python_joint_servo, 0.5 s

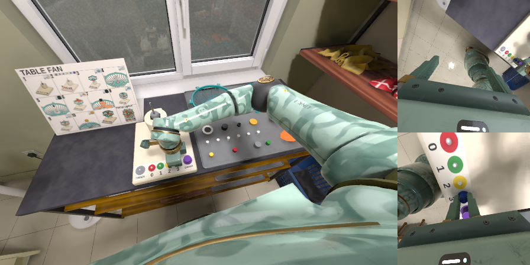R joints 82 14 -100 104 -138 96 -20, 378 -5 50, 0 0 -100, 100 -10 0, 18. L joints 32 126 -8 121 162 -107 70, 305 417 388, 0 -1 -100, 28 -96 0, 110. Torso joints 310. Base. Head -18 55. Camera 146 -23 555, 55 -18 -82, -32 -95 0
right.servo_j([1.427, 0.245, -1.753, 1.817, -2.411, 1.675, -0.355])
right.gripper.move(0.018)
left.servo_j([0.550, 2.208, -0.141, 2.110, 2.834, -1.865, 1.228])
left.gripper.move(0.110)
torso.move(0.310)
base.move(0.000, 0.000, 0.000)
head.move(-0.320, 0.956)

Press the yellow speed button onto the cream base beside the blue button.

right.servo_j([1.438, 0.249, -1.747, 1.822, -2.401, 1.683, -0.361])
right.gripper.move(0.033)
left.servo_j([0.549, 2.207, -0.142, 2.111, 2.833, -1.864, 1.229])
